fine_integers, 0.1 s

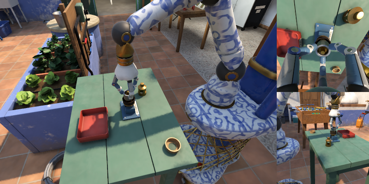R 518 -31 935, 1 0 -100, -92 39 -1, 36, tips 0 -26 145, 23 13 145, -23 13 145. Base. Camera 572 439 1359, -16 -73 -67, -97 23 -2
51750,-3117,93457,-17287,26120,-18,3626,0,-2595,14550,2281,1325,14528,-2271,1276,14548,0,0,0

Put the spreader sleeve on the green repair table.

51755,-3112,96234,-17298,26122,-1,2158,0,-1252,14014,560,311,13718,-496,309,13731,21,-25,0
